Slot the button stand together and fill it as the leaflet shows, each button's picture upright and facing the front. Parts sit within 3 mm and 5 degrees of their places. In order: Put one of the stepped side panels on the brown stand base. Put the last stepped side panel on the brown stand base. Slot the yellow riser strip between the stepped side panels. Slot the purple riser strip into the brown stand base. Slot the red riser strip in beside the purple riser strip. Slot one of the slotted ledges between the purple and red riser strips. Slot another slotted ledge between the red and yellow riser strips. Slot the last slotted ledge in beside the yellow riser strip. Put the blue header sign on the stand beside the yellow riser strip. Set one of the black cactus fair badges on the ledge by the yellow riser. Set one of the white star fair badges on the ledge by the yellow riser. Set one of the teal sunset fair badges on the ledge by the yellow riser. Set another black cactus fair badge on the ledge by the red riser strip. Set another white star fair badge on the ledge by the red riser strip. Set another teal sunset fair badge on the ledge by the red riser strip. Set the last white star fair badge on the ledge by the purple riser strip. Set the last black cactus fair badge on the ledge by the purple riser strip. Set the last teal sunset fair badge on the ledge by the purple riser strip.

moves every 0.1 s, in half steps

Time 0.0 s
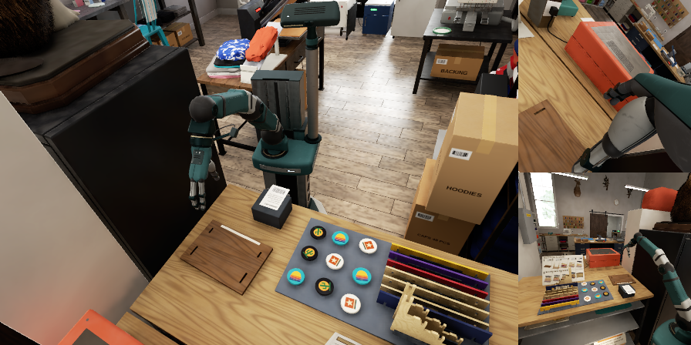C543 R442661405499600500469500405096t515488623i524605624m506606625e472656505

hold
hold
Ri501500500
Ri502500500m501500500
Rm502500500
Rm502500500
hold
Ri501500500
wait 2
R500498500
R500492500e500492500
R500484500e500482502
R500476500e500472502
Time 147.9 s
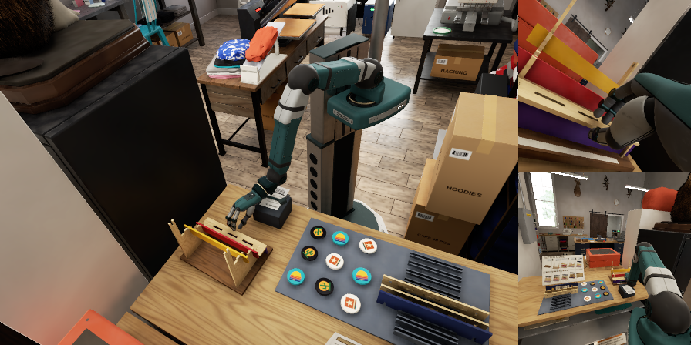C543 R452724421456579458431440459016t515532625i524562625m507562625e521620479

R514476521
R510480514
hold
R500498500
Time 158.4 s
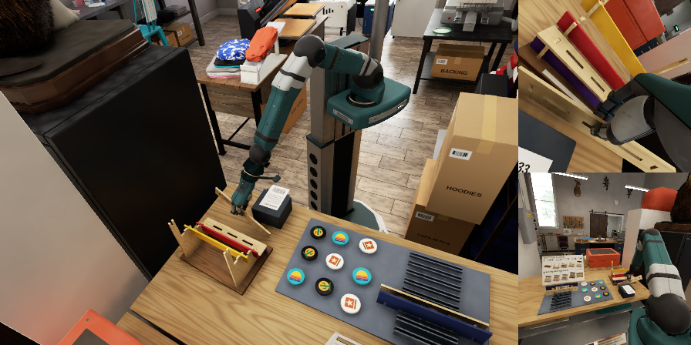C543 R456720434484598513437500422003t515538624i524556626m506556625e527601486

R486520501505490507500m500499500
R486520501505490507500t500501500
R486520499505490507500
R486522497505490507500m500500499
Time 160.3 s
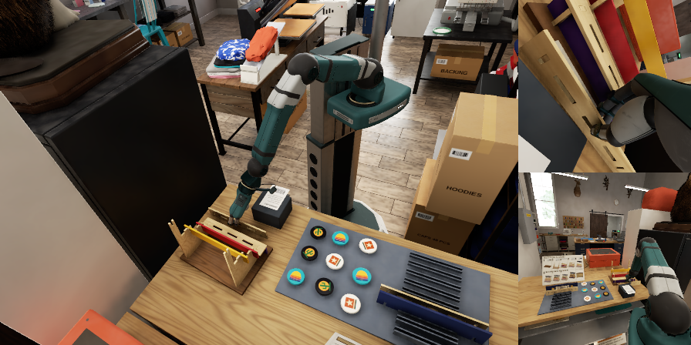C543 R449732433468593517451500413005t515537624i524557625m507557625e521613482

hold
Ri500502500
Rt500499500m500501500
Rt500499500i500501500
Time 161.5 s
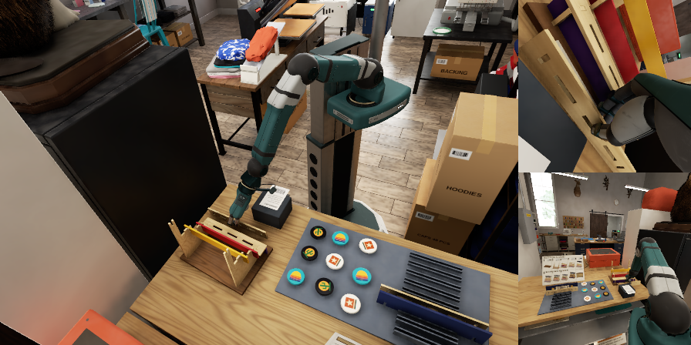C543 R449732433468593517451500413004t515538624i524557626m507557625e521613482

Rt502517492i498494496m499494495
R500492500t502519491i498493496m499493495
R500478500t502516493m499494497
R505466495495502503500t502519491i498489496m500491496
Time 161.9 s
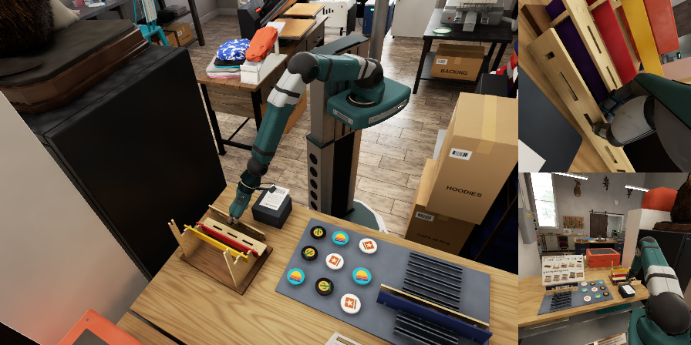C543 R449730433468593517451500413001t516541622i523557624m506557624e522611483

R512454488484504511500t503522489i498487495m500489495
R515450483476504518500t503523489i498486494m499488494
R516450481474504520500
R516452481474504518500t502522490i499487495m499489495
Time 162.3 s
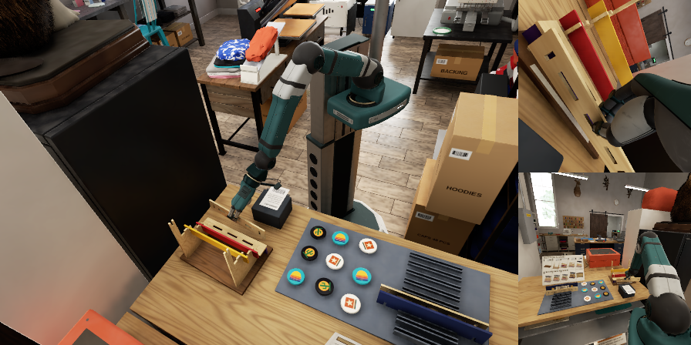C543 R451719429458591504450480416000t516541622i522557624m505556624e526604483

R518452481474504518500
R516452481472502517500t502520491m500490496
R514452480472502517500t502519492i498489496
R507462475472502517500t502517493i498491497m499491496
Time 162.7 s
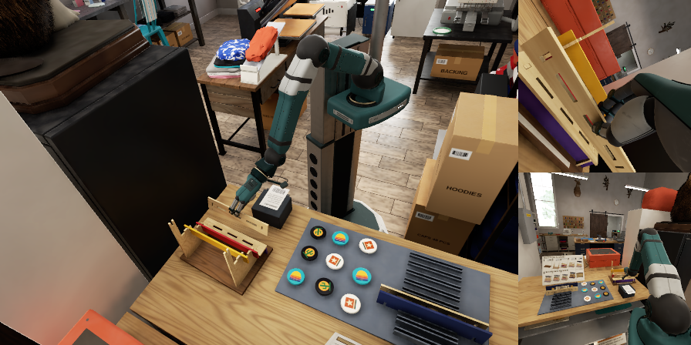C543 R454708424446583487452457423000t515541623i524556624m506556624e529600483

R493474462473500515500t502516493i498492497m500492496
R475490449473500515500t501515494i498493497m500493496
R455508437473500513500t501513495m500494497
R452516440477500512500i498493497
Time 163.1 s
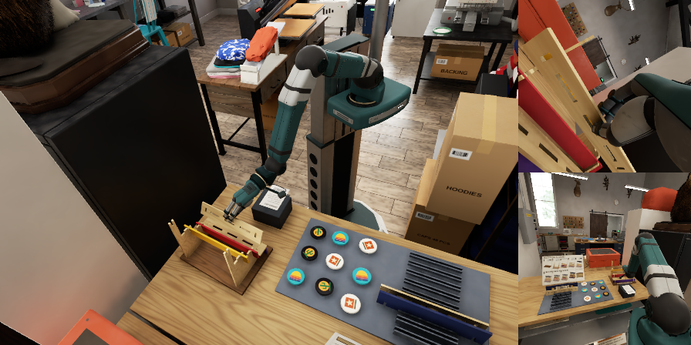C543 R449705412438573471458438434001t515540623i524556624m506556624e526609479

R462516452484500509500
R477510469491500506500
R492504488495500503500
Rt501516494i499492497m499492496
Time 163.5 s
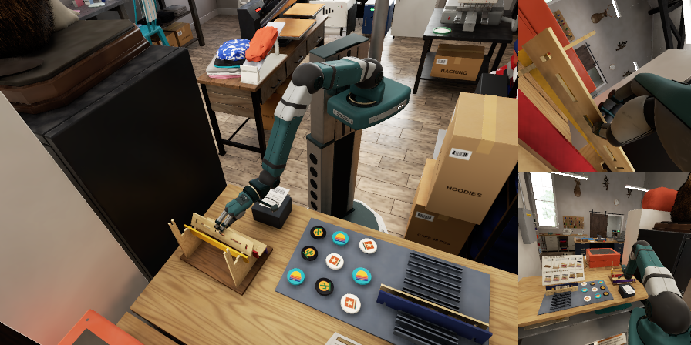C543 R443707405434567465461431440001t515540623i523556624m507556624e524618476

hold
hold
R500506498497500506500
R498514498494500509500
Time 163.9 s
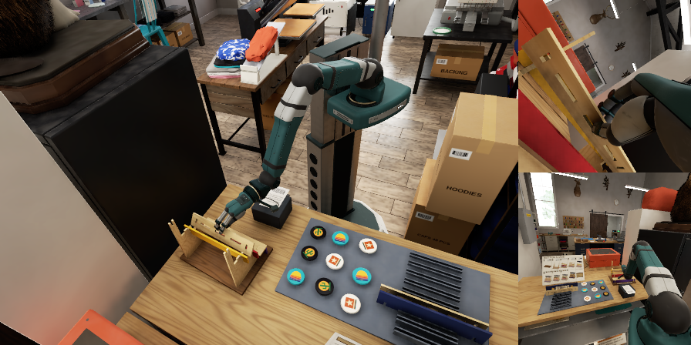C543 R443708405433565464462429440001t515540623i523556624m506556624e523619475

R498518498494500511500
R500516500494500511500t501514495m499493497
R500508500497500508500
hold
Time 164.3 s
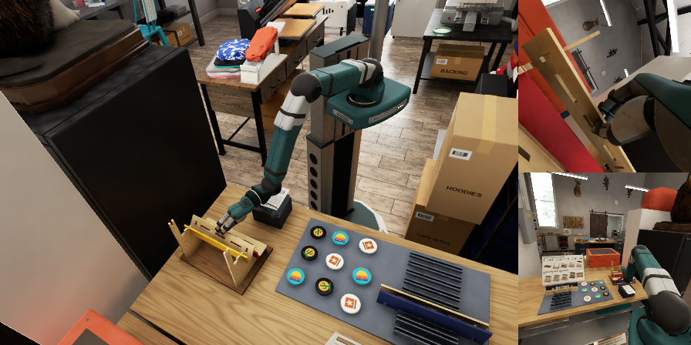C543 R442711405429559462467424443001t515540623i523556624m506556624e522625474

hold
R502500500t501513495i499493498
R502502500500500498500t501512495i499494498
Rm500494497
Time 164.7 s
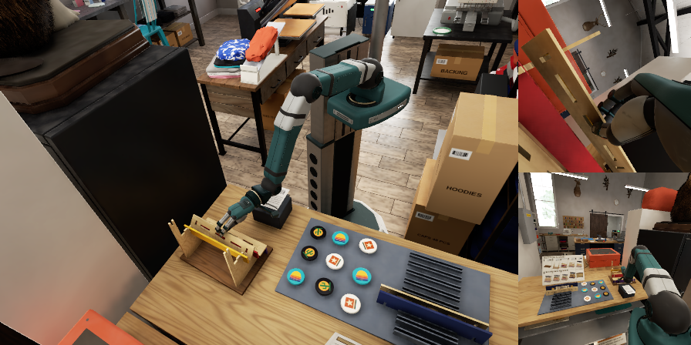C543 R442711405429560462467425443001t515540623i524556625m506556625e522625474

R500504500t501511496
R500506500
R500506500
R498504498
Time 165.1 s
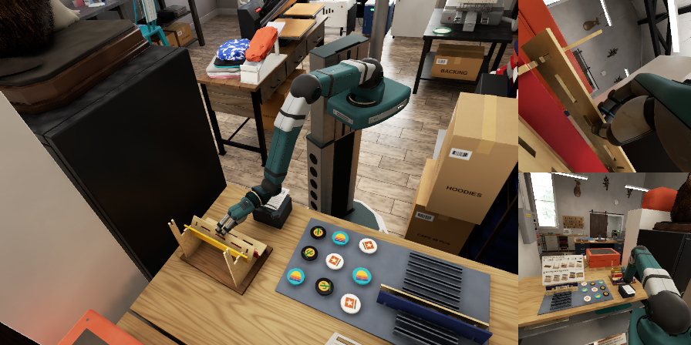C543 R442712405429560462467425443001t515540623i524556625m506556624e522626474

R499502496
R499500496
R497500495
hold
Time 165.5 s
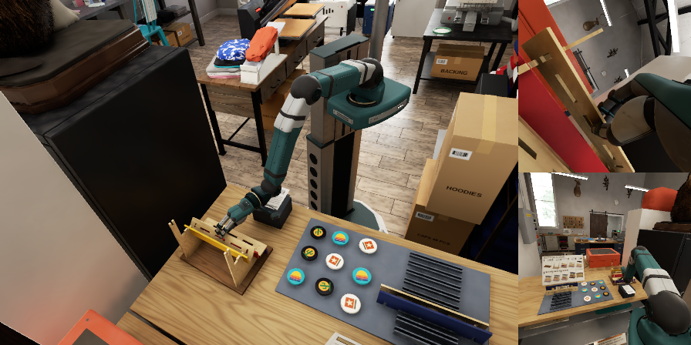C543 R442712404429560462467425443001t515540623i524556625m506556624e522627474

hold
R498498498t501509497i499496499m500496498
R499494496t500503499i500499499m500499499
R498494498498500500500t500499500i500501500m500501500
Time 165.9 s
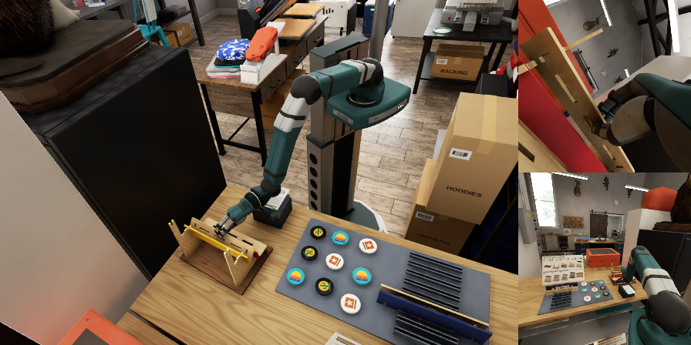C543 R442712404430560462467425443002t515540623i524556625m506557625e522626474

R500498502496500497500t500497500i500503500m500502500
R501500506495502495500
R502498509491502492500
R504498509492502490500i500499500
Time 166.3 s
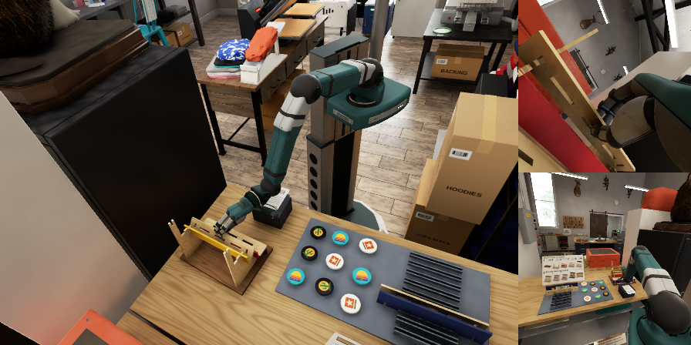C543 R442711404432561460464424447007t515537623i524559625m506559625e522626474

R504500509492502490500i500499500
R504504511488502490500
R502508511484502487500
R501512508483502485500
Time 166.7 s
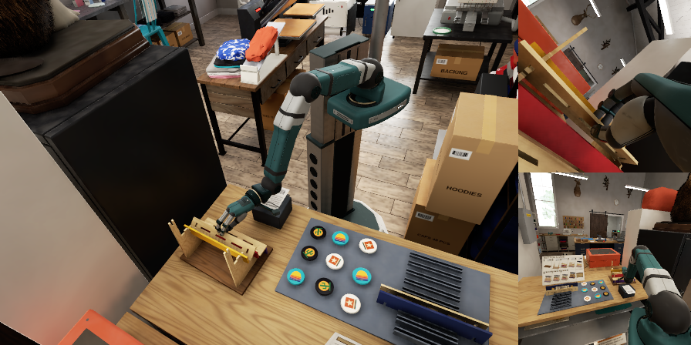C543 R443712406436562455457422454007t515537623i524558625m506559625e521625475

R501512506483502485500
R499512504488502488500
R499512504
R501510504498500498500
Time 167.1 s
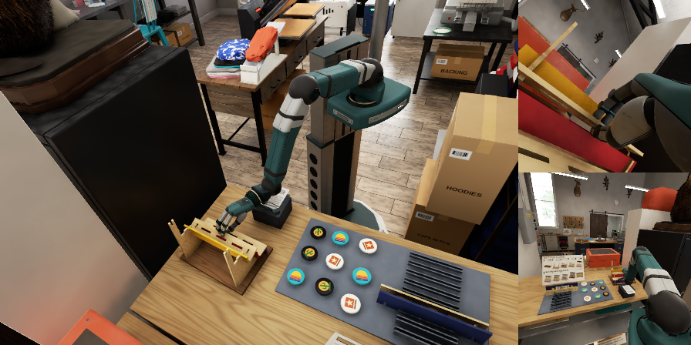C543 R443715407441564450449423462007t515536623i524558625m506559625e521627475

R503508505
R503508505500500500500
R505508507
R505500507
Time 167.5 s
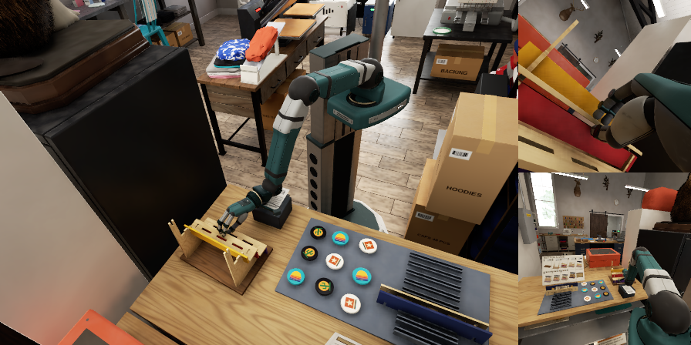C543 R444716408441564450449423462008t515536623i524558625m507560625e520628475

R506496509
R509490516500500500500t500499500i500501500
R512484521500502500500t500498500m500501500
R512476521i500502500
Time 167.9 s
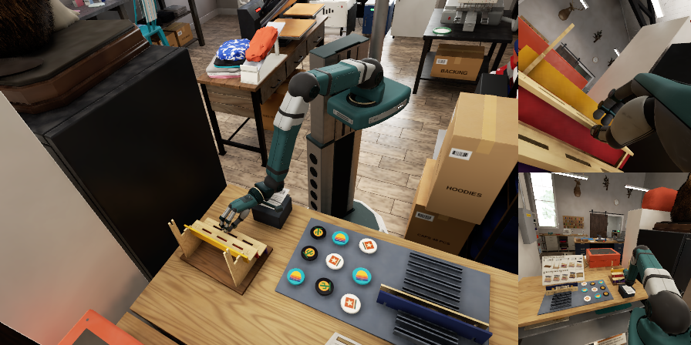C543 R446714411441563450449423463008t515536623i524559625m506559625e521624476

R511476518t500498501
R506486509t500498501
hold
R500500500
